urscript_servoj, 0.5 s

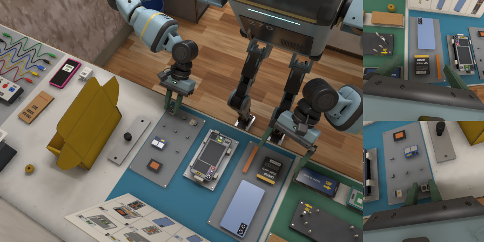R joints 128 51 -114 133 -136 73 95, 495 -208 892, 61 -1 -79, -2 -100 0, 27. L joints 78 43 -42 130 -136 96 48, 523 189 960, 62 -14 -77, -22 -98 0, 110. Torso joints 389. Base. Camera 927 204 1836, -37 -33 -87, -50 86 -11
servoj([2.2337, 0.8860, -1.9912, 2.3243, -2.3780, 1.2787, 1.6560]) # right
rq_move(192) # right
servoj([1.3598, 0.7460, -0.7392, 2.2640, -2.3788, 1.6706, 0.8295]) # left
rq_move(0) # left
set_torso([0.389])
set_base([0.000, 0.000, 0.0000])

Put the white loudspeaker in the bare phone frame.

servoj([2.2062, 0.8890, -2.0012, 2.3194, -2.4150, 1.2612, 1.6523]) # right
set_base([0.000, 0.000, -0.0001])
